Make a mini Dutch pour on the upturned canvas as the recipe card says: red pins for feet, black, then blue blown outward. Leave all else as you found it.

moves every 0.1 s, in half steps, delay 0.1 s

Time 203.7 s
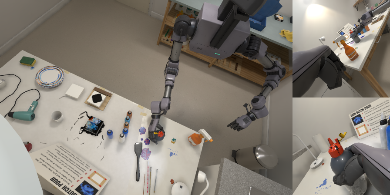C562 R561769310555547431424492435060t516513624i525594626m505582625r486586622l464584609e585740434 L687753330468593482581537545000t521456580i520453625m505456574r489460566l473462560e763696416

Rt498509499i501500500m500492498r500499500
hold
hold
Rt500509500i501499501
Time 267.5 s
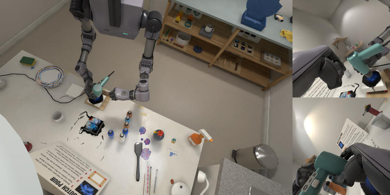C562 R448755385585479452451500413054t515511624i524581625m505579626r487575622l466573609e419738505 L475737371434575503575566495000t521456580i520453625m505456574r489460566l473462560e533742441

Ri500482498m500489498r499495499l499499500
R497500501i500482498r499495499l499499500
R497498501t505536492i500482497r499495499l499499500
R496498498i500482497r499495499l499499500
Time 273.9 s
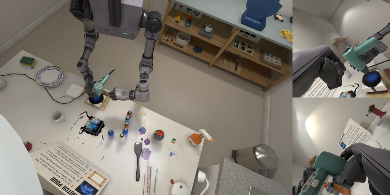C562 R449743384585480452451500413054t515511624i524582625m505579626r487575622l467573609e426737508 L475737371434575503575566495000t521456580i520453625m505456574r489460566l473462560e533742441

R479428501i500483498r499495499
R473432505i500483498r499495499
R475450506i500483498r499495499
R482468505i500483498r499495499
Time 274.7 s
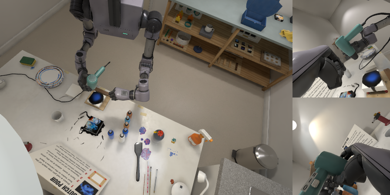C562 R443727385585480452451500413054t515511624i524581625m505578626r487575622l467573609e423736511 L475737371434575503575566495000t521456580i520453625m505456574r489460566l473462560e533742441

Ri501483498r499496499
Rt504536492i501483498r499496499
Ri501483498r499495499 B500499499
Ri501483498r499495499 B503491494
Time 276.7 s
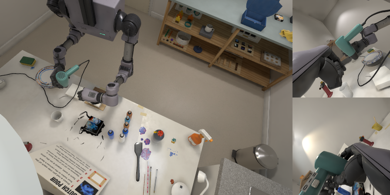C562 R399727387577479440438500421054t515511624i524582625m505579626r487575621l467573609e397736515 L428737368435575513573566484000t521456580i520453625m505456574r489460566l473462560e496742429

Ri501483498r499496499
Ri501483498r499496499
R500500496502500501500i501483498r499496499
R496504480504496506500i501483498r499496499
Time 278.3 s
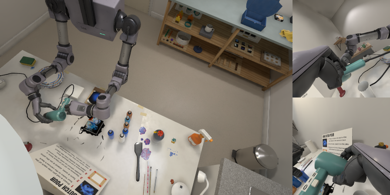C562 R391743328576563483482495402054t515511624i524582625m505579626r487575622l467573609e388733434 L414729338430570509570571495000t521456580i520453625m505456574r489460566l473462560e485732405

R492516412514482536500i501483498r499495499 L461482421502490505500
R494510435511488528500i501483498r499496499 L457496437501492503500
R497506461506494519500i501483498r499496499l500501500 L457510456501492503500
R499504484502498510500t503536492i501482498r499496499 L463516480
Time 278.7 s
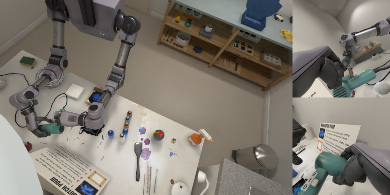C562 R390747313563578496493500400054t516512624i524582625m505579626r487575621l467573609e387719416 L405728323427568506568573500000t521456580i520453625m505456574r489460566l473462560e479723394

Ri501482498r499496500 L476516495
Ri501482498r499496500l500499500 L489510499
Ri501482497r499496500
Ri501482497r499495499
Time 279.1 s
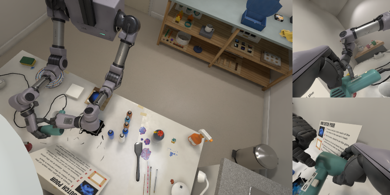C562 R390747313561579496493500400054t516512624i524582626m505579626r487575622l467573609e387718416 L402730323427568505568573500000t521456580i520453625m505456574r489460566l473462560e477722394

Ri501482497r499495499
Ri501483498r499495499
Ri501483498r499496499
R501498498i501483498r499496499l500501500
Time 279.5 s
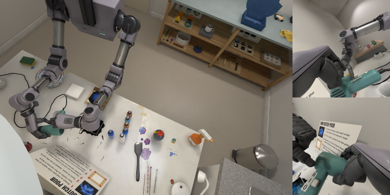C562 R390747313561579496493500400054t516511624i524582626m505579626r487575622l467573609e387718416 L402730323427568505568573501000t521456580i520453625m505456574r489460566l473462560e477722394

Ri501483497r499496499
Ri501482497r499496499
Ri501482497r499496499l500499500
Ri501483498r499496500
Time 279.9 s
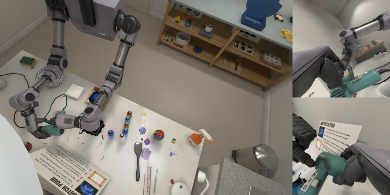C562 R390747313561579496493500400054t515511625i524582625m505579626r487575621l466573609e388718416 L402730323427568505568573501000t521456580i520453625m505456574r489460566l473462560e477722394

Ri501483498r499496500 L500500500
Ri501483498r499496500 L496510498
Ri501482498r499495499 L492522498
Ri501482498r499495499 L489530499
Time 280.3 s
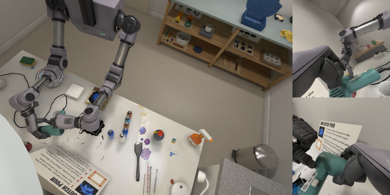C562 R390747313561579496493500400054t515512625i524582626m505579626r487575622l467573609e388718416 L401732322427568505568573501000t521456580i520453625m505456574r489460566l473462560e476722394

Ri501482497r499495499 L490536502
Ri501482497r499496499 L494530504
Ri501483497r499496499 L498514508
Ri501483498r499496499l500501500 L499504511
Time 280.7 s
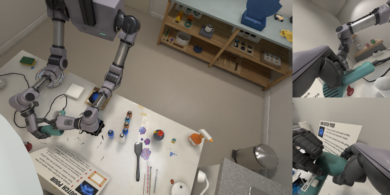C562 R390747313561579496493500400054t515511625i524582625m505579626r487575621l467573609e388718416 L400738324427568505568573500000t521456580i520453625m505456574r489460566l473462560e476722394

Ri501483498r499496499 L500502513
Ri501483498r499496499 L500500513
Ri501483498r499496500l500499500 L500500513
Ri501483498r498496500 L501502512
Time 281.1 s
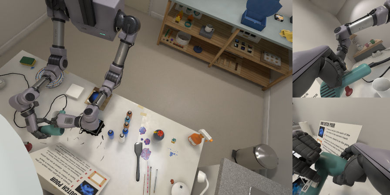C562 R390747313561579496493500400054t515511624i524582626m505579626r487575621l466573609e388718416 L400738326427568505568573501000t521456580i520452625m505456574r489460566l473462560e476725398

Ri501483498r498496500 L501500512
Ri501483497r499496499
Ri501483497r499496499
Ri501483498r499496499
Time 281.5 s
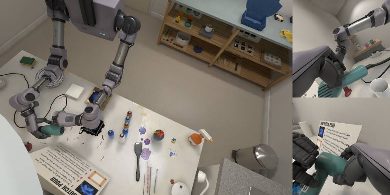C562 R390747313561579496493500400054t515511624i524582625m505579626r487575621l467573609e388718416 L400738328427568505568573501000t521456580i520452625m505456574r489460566l473462560e476726399

Ri501483498r498496500 Li500501500
Ri501483498r498496500
Ri501483498r498496499 L501498498i500501500
Ri501483498r498496499 L503492495i500501500
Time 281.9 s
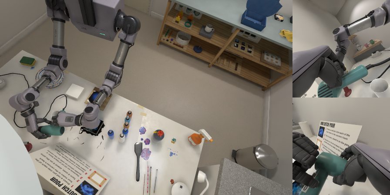C562 R390747313561579496493500400054t515511625i524582626m505579626r487575622l467573609e388718416 L400738328427568505568573501000t521456580i520453625m505456574r489460566l473462560e476726399

Ri501483498r498496499 L506480492
Ri501482497r498496500l500501500 L512468490
Ri501482497r498496500 L513466491i500499500
Ri501483497r498496499 L510472494
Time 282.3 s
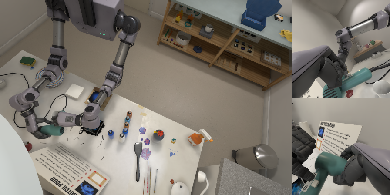C562 R390747313561579496493500400054t515511625i524582625m505579626r487575622l466573609e388718416 L402732326427568505568573500000t521456580i520455624m505456574r489460566l473462560e477725397

Ri501483498r498495499l500499500 L506484496
R498498499i501483498r498496499
Ri501483498r498496499 L500498500
Ri501483498r498496499
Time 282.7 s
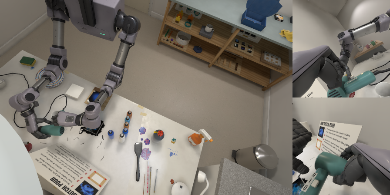C562 R390747313561579496493500400054t515512625i524582625m505579626r487575621l467573609e387718415 L403730326427568505568573501000t521456580i520455624m505456574r489460566l473462560e477725397

Ri501482498r498496500
Ri501482498r498496500
Ri501483497r498496500 L499504497
Ri501483497r498496499 L493514492
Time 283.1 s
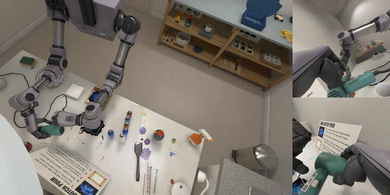C562 R390747313561579496493500400054t515512625i524582626m505579626r487575622l467573609e387718415 L403731326427568505568573501000t521456580i520455624m505456574r489460566l473462560e477724397

Ri501483497r498495499 L487522485
Ri501483498r498496499 L486530484
Ri501483498r498496499 L486532488
Ri501483498r498496499 L491522500
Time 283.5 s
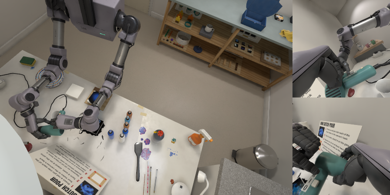C562 R390747313561579496493500400054t515512625i524582625m505579626r487575622l467573609e387718415 L400737323427568505568573501000t521456580i520455624m505456574r489460566l473462560e476722394

Ri501483498r498496499 L497512510
Ri501482498r498496500 L501504512
Ri501482498r498496500 L500502513
Rt505536492i501483498r498496500 L500500513
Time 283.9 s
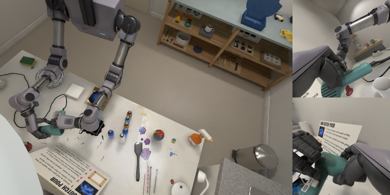C562 R390747313561579496493500400054t515511625i524581626m505579626r487575622l467573609e388718416 L400738325427568505568573501000t521456580i520455624m505456574r489460566l473462560e476724396

Ri501483497r498496499 L500500513i500498501
Ri501483497r498496499 L501500512
Ri501483497r498496499 L500500509i500497501
Ri501483498r498496499l500501500
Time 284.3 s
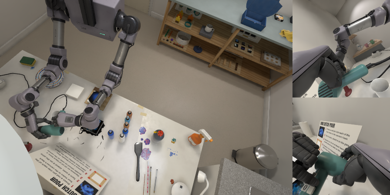C562 R390747313561579496493500400054t515511625i524581625m505578626r487575621l467573609e387718416 L400738328427568505568573501000t521456580i520453624m505456574r489460566l473462560e476725399

Ri501483497r498496500
Ri501483497r498497500
Ri501483497r498496500l500499500 Li500498501
Ri501483498r498496499 L500498500
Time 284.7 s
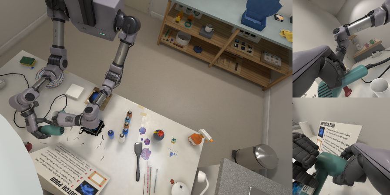C562 R390747313561579496493500400054t515511625i524581625m505578626r487575622l466573609e387718416 L400738328427568505568573501000t521456580i520453625m505456574r489460566l473462560e476725399

Ri501483498r498496499 L501494498
Ri501483498r498496499 L506486496
Ri501483497r498496499l500501500 L514472494
Rt503536491i501482497r498496500 L525462494i500501500
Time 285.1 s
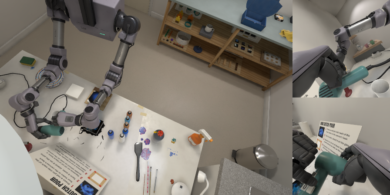C562 R390747313561579496493500400054t516511625i524582625m505579626r487575621l467572609e387718415 L401735327427568505568573501000t521456580i521452625m505456574r489460566l473462560e476725398

R495500502i501482497r498497500 L537454498
R485504508499500502500i501483498r498496499l500499500 L551450501
R464512518498500504500i501483498r498496499 L564454502
R444520528497502505500i501483498r498496499 L574460503
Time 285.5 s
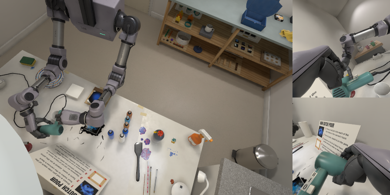C562 R386748315560580495493499400054t516512625i524582625m505579626r487575622l467572609e385720417 L412725327427568505568573501000t521456580i520453624m505456574r489460566l473462560e484727398

R423526538498502508500i501482498r498496499l500501500 L581466502
R411530545497502510500i501482498r498496499 L587472500
R406532547495502511500i501482498r498496500 L585476499
R408534546495502511500i501482497r498496500l500499500 L572478499
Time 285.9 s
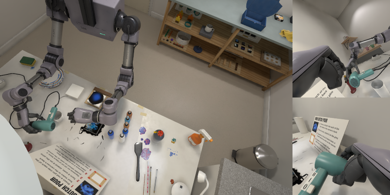C562 R367755324554584491491495400054t516512625i524582626m505579626r487575621l466573610e375725426 L431718327427568505568573501000t521456580i520454624m505456574r489460566l473462560e501728396

R409532544495502511500t503535492i501482497r498496500 L551486501
R406532547497504512500i501482497r498496499 L531492500
R407532548497504510500i501482498r498495499l500501500 L512496499
R408532546496502509500i501482498r498496499
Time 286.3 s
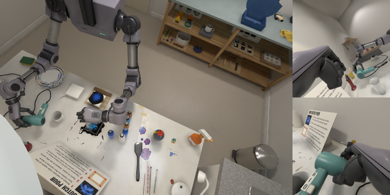C562 R347763334546588487490491401054t516512625i524582625m505579626r487575622l467573610e363728437 L439716327427568505568573501000t521456580i520454624m505456574r489460566l473462560e509727396

R406532545495502511500i501482498r498496499
R412532544497504512500i501482498r498496499l500499500 L500500500
R425536539497504510500t502536492i501482497r498496499
R441536529496502507500i501482497r498496500
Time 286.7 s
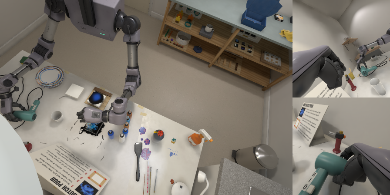C562 R328771344539591483488487402054t516512625i524582626m505579626r487575621l467573610e353727445 L439716327427568505568573501000t521456580i520454624m505456574r489460566l473462560e509727396

R463538517i501482497r498496500l500501500
R483532507i501483497r498496499
R495524502t504536491i501483497r498496499
R500516500i501483498r498496499l500499500
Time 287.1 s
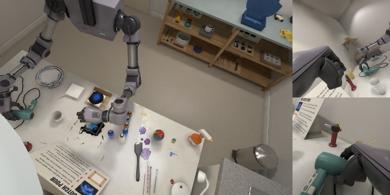C562 R323778347537591482488486402054t514511625i524582625m505579626r487575622l466573610e351726446 L439716327427568505568573501000t521456580i520454624m505456574r489460566l473462560e509727396

Ri501483498r498496500
Ri501483498r498496500
Ri501482498r498496499
Ri501482498r498495499
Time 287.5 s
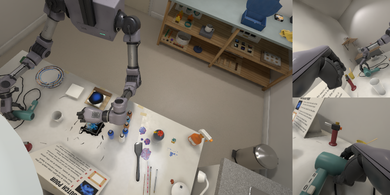C562 R323779347537591482488486402054t515512624i524582625m505579626r487575622l467573610e351726445 L439716327427568505568573501000t521456580i520454624m505456574r489460566l473462560e509727396

Ri501482498r498496499
R503500499i501482497r498496499
R507504499i501482497r498496499
R510504498i501482497r498496500
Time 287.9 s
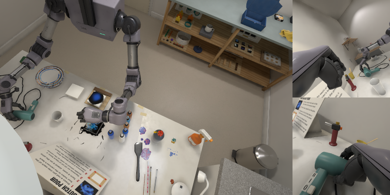C562 R324780346537591482488486402054t515512624i524582625m505579626r487575621l467573610e351727445 L439716327427568505568573501000t521456580i520454624m505456574r489460566l473462560e509727396

R510504498i501483498r498496500
R507504499i501483498r498496500
R507504499i501483498r498496499
R507504499i501482497r498495499
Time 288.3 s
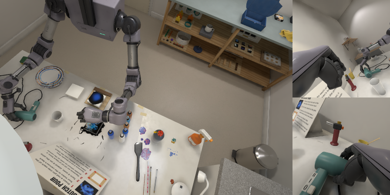C562 R326781346537591482488486402054t515512624i524582626m505579626r487575622l467573610e353728445 L439716327427568505568573501000t521456580i520454624m505456574r489460566l473462560e509727396

R505504498t504535492i501482497r498496499
R503506499i501482497r498496499
R500508500i501483498r498496499
R498508499i501483498r498496500l500501500
